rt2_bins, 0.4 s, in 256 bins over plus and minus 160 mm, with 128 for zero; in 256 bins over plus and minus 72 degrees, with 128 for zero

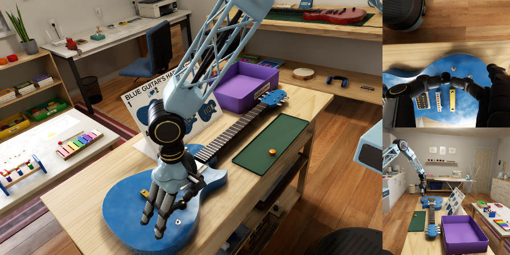R 429 609 107, 0 2 -100, -10 99 2, 17, tips 0 -22 158, 30 100 174, 0 18 160, -30 105 172. Camera -12 812 698, 70 -43 -57, -59 -80 -12

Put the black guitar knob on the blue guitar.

0 126 141 117 128 128 128 251 128 128 128 128 128 128 128 128 128 128 128 128
